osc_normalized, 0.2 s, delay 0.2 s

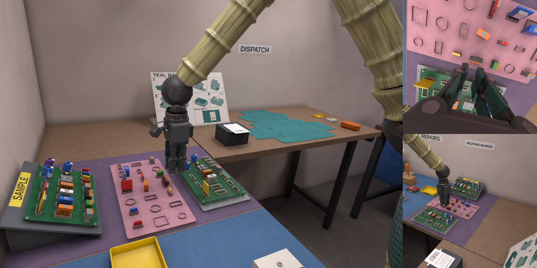R 703 -309 73, 0 0 -100, 41 -91 0, 19. Base. Camera 650 370 448, -3 -93 -37, -100 1 6

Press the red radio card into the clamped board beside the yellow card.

[0.270, 0.093, 0.001, 0.000, 0.000, 0.000, 0.67, 0.000, 0.000, 0.000]
